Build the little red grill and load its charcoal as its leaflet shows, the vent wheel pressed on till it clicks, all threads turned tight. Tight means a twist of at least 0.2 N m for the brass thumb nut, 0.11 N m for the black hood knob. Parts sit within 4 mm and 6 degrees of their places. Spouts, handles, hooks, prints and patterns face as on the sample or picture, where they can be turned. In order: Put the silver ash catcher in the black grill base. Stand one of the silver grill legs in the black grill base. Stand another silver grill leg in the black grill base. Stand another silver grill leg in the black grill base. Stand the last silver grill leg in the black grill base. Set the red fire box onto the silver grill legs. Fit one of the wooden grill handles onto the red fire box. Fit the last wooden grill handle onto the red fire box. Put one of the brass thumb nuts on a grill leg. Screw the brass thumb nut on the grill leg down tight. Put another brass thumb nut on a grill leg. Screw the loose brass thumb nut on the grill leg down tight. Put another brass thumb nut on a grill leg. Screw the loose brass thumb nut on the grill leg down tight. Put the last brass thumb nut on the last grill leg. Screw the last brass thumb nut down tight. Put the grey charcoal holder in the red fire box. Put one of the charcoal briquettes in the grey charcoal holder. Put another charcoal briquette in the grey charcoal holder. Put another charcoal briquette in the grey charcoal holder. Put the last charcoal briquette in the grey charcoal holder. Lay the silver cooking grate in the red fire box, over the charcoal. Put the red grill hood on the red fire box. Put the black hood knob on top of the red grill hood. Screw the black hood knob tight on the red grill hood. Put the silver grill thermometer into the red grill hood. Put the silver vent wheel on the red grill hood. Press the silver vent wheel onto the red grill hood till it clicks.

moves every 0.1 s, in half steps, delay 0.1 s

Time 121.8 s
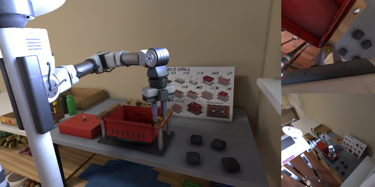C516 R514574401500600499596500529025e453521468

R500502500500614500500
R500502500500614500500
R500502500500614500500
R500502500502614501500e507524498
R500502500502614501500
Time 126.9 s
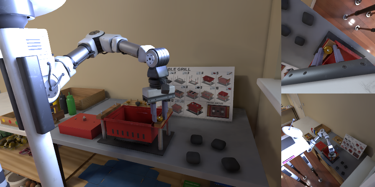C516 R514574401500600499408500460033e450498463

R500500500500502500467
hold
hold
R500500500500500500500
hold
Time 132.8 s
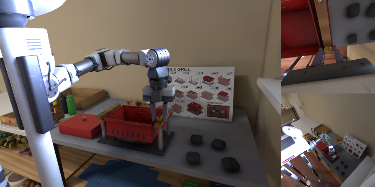C516 R514575401499600500597501476033e453518467

R500500500501386498500
R500498500500386500500e497480497
R500500500500384500500
R500500500500384500500
R500500500501386498500
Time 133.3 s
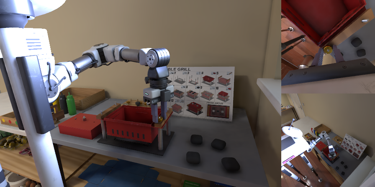C516 R514575401499600500573501568033e452512467

R500500500501386498500
R500500500501386498500
R500498500500386500500
R500500500500386500500e495478496
R500500500498386499500e499506502
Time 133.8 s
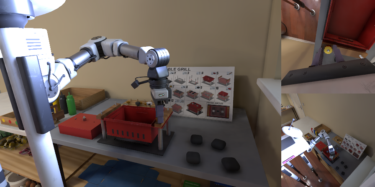C516 R514575401499600500484500599033e451504465

R500500500501386498500
R500500500500384500500e501508503
R500500500500384500500e501510503
R500500500500386500500
R500500500500386500500
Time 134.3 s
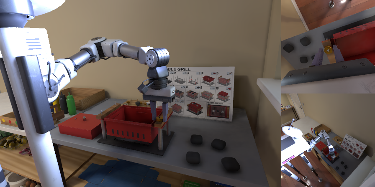C516 R514575401500600499408500540033e451504465

R501498498500388500500e498468489
R500500500500404500500
R499500502500428500500e499494497
R500500500500460500500
hold
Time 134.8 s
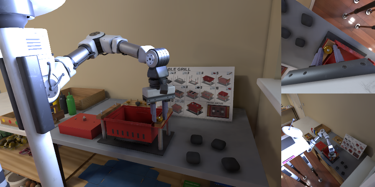C516 R514574401500600499408500461033e450499463

R500500500500498500500
R500500500500500500467
hold
hold
hold
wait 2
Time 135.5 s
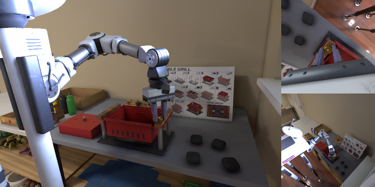C516 R514574401500600499408500460026e450499463

hold
hold
R500502500500544500500e501520509
R500502500500588500500
R500502500500612500500
R500502500500614500500
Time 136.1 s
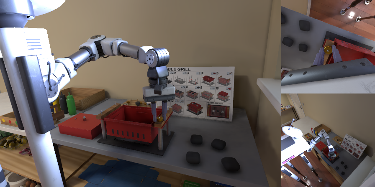C516 R514574401500600499400500496026e451502464

R500502500500616500500
R500502500500616500500e502538511
R500502500500616500500
R500502500500616500500
R500502500500616500500
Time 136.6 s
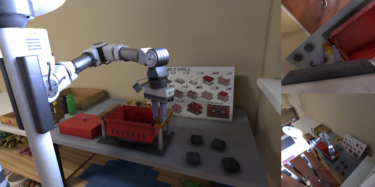C516 R514574401500600499442501581026e452511467

R502502501499616502500
R502502501499616502500
R502502501500616500500e505532504
R500502500500614500500
R500502500500614500500
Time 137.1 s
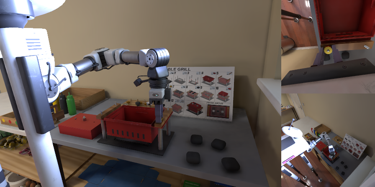C516 R514574401500600499537501593026e453517468

R500502500500616500500
R500502500500616500500
R500502500500616500500
R500502500500614500500e507526498
R500502500499614502500
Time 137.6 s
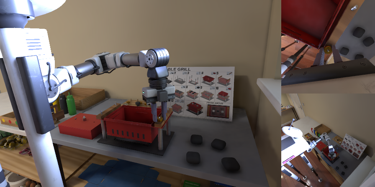C516 R514574401500600500598500520026e453522468

R500502500499614502500
R500502500499616502500
R500502500499616502500
R500502500499616502500
R500502500500614500500
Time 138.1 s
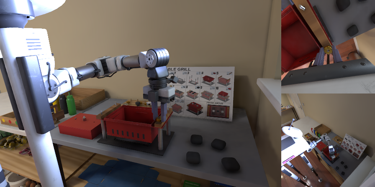C516 R514574401500600499571499429026e454527468

R500502500500614500500
R500502500502614501500e501484498
R500502500500616500500
R498502499500612500500
R500502500502596501500
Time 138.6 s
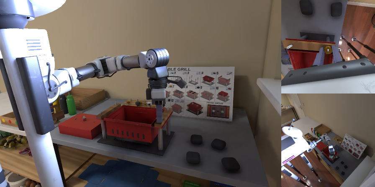C516 R514575401500600499480499402026e454527468

R500502500502572501510
R500502500500542500507
hold
hold
hold
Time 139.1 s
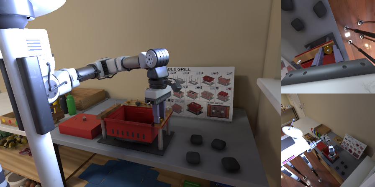C516 R514575401501600499440500420036e454529468

hold
hold
hold
R500500500500454500500
R500500500500410500500
R500500500500384500500
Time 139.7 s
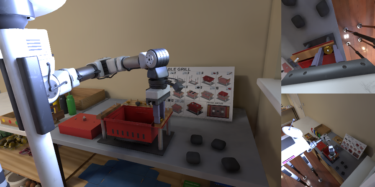C516 R514575401500600499466499406033e454527468

R500500500500382500500
R500500500500382500500
R500500500500382500500
R500500500500382500500
R500500500500382500500
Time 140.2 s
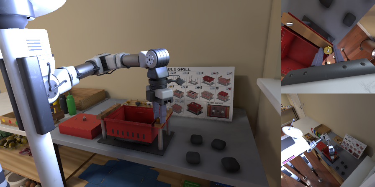C516 R514575401500600500553500415033e454523468

R499500502500382500500
R500500500500382500500e498484499
R500500500500382500500
R500498500500382500500
R500500500501382498500
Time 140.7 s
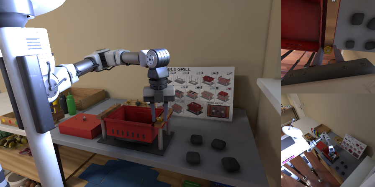C516 R514575401499600500600501501033e453518468

R500500500501382498500
R500500500500382500500
R500498500500382500500
R500498500500382500500
R500500500501382498500
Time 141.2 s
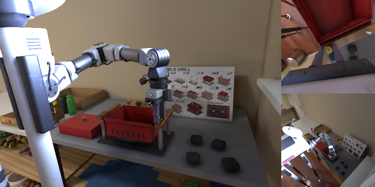C516 R514575401499600500542501591033e452509466

R500500500501382498500
R500500500501382498500
R500500500500382500500e496474492
R500500500498384499500e497502501
R500500500500402500500e501514504
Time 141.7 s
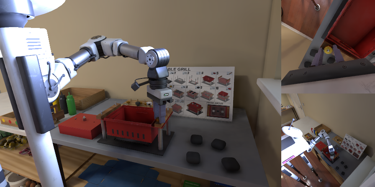C516 R514575401500600499445500584033e451503465

R500500500500426500500
R500500500500458500500
hold
R500500500
R500500500500500500467
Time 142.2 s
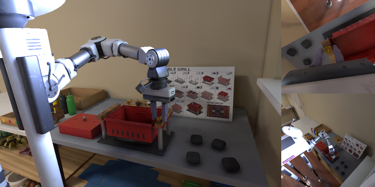C516 R514575401500600499420500560033e451504465

hold
R500500500
hold
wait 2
R500500500500544500500
R500500500500588500500
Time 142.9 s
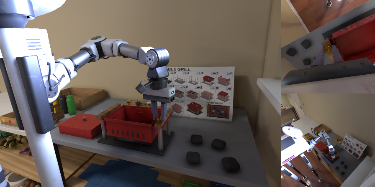C516 R514575401500600499420500560026e451504465

R500500500500612500500
R500500500500612500500
R500500500500612500500
R500500500500614500500e506534506
R500500500500614500500
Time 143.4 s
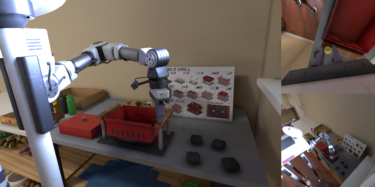C516 R514575401500600499503501600026e452512467

R500500500500614500500
R500500500499614502500
R500502500499614502500
R500502500500612500500
R500502500500612500500e503528503
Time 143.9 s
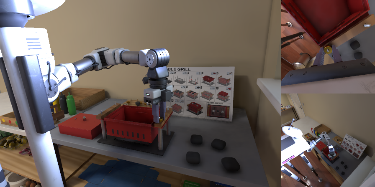C516 R514575401500600500585500553026e453518468

R500502500500614500500
R500502500500614500500
R500502500499614502500
R500502500499614502500
R500502500500614500500
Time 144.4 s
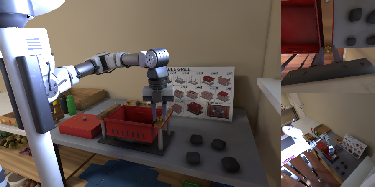C516 R514575401500600499592500460026e454523468

R500502500500612500500e504522499
R500502500500596500500
R500502500500574500500
R500500500500544500500
hold
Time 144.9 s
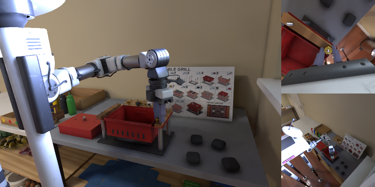C516 R514575401500600499541499409025e454527468

hold
hold
R500500500500502500513
hold
hold
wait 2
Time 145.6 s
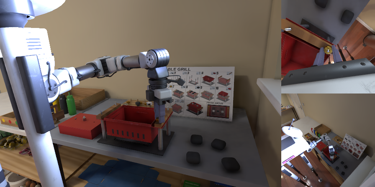C516 R514575401500600499533499406038e454527468

hold
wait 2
R497480501500496500500
R493460508500492500500
R479446533500480500500
R463448561500472500500e426446522
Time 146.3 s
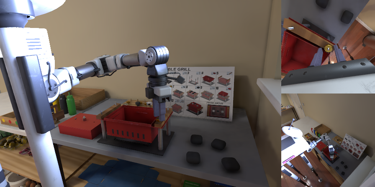C516 R513570402500600499536499407038e451523469

R448464585500464500500e393452531
R441482598500462500500e383472528
R446498606500462500500e387504525
R456508610500464500500
R469514614500462500500
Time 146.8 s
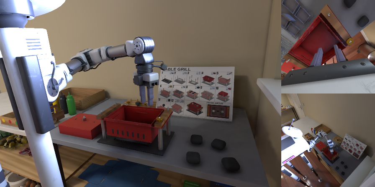C516 R502564422501600499561499420038e429517475

R479518616501462503500
R487520617501462503500
R492522616502462501500
R496524616500462500500
R500526617500462500500
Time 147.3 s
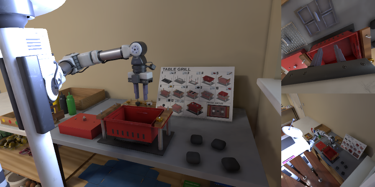C516 R497569454500600499585499447038e410522477

R504526617500462500500
R507526615503462499500
R510526614503464499500
R510528614503464499500
R511528615502462501500
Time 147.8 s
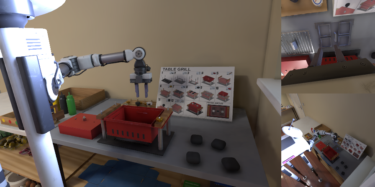C516 R499575483501600499597499477038e409525477

R512528613502462501500
R515528612500462500500
R512530613501462498500
R512532613503462499500
R513536609503464499500
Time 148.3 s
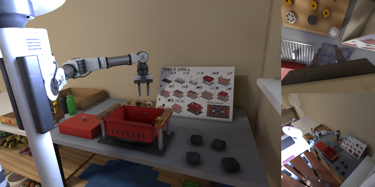C516 R502582509500600499600500507038e417527477

R514540601503466499500
R511544587502468501500
R509540558502478501500
R507532532503486499500
R506518513
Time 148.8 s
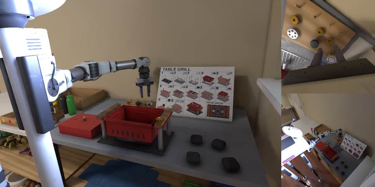C516 R504591532500600500594500534038e434532475

hold
hold
hold
hold
hold
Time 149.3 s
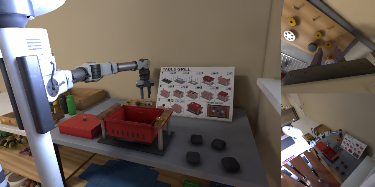C516 R504594534501600501593499537038e435533475

R503514499
R503530497
R501546496
R501548498498500499500
R501542498
R502528501
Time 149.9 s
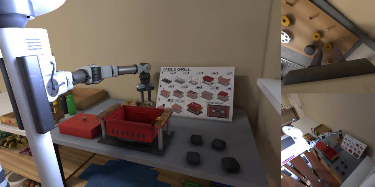C516 R505601533501600500593499537038e435537475

R500514500
hold
hold
R500500500500500500462
hold
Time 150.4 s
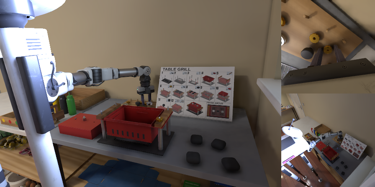C516 R505605533501600500593499537038e436539474

hold
hold
hold
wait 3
R500482500
R499464497
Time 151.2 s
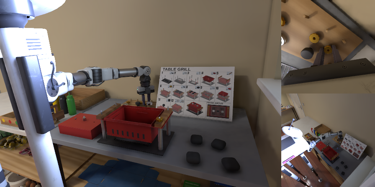C516 R505605533501600500593499537026e436539474

R489444483
R477438464
R467442452
R466454447e424484509
R471470456499500502500
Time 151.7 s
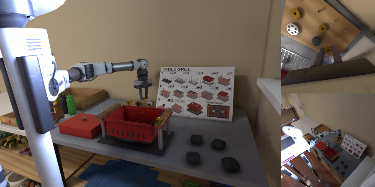C516 R500592526501600501593499537026e425533477

R481482470
R491492484
hold
hold
hold
B496502500
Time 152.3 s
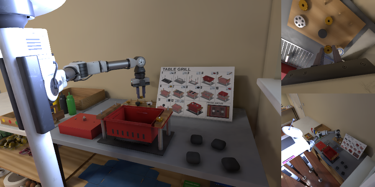C516 R497589521500600500593500537026e417531477

B485507501
R498498499 B470514502
B460519503
B461518503
B472513503
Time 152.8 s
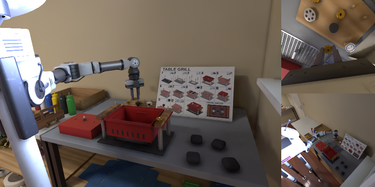C516 R485588513501600500593499537026e408531471

hold
hold
hold
hold
hold
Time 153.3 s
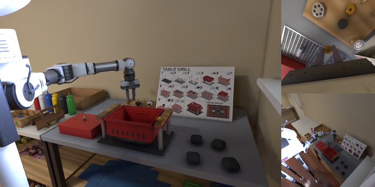C516 R481589510500600500593500538026e402531466

hold
hold
R499490496500492500500
R497478490500484500500
R493466478500474500500
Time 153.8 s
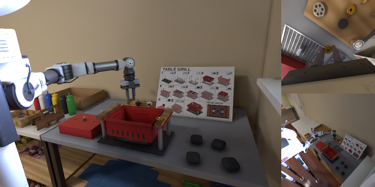C516 R481587509501600500591499541026e402531466

R489462466500468500500
R487462455500462500500
R482464449500460500500
R481470446500458500500
R482474444500458500500
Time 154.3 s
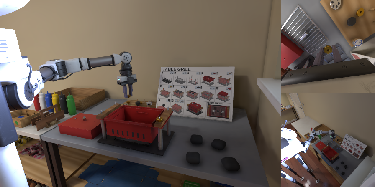C516 R477578498500600501573499569026e392525465

R482476444498458499500
R482476444498458499500
R481478442498458499500
R481480442499460502500
R481480442499460502500
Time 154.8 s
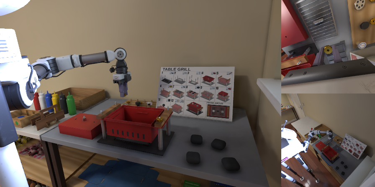C516 R472572484500600500544500590026e384522464

R481480442500458500500
R481480442500458500500
R481482442500458500500
R481482442500458500500
R481482440498458499500
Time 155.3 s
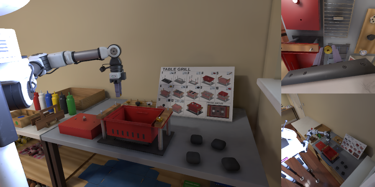C516 R467568471500600501512499599026e378518462

R481480440498460499500
R481482442498460499500
R481482442500458500500
R481482442500458500500e481480489
R481482442500458500500e483482489
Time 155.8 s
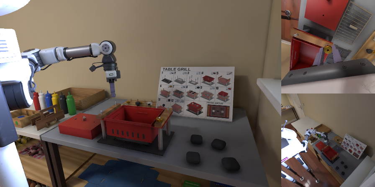C516 R462564456500600500477500597026e372513459

R481482442500458500500
R480484439498460499500
R480486439498460499500
R480488439498458499500
R481490440500458500500
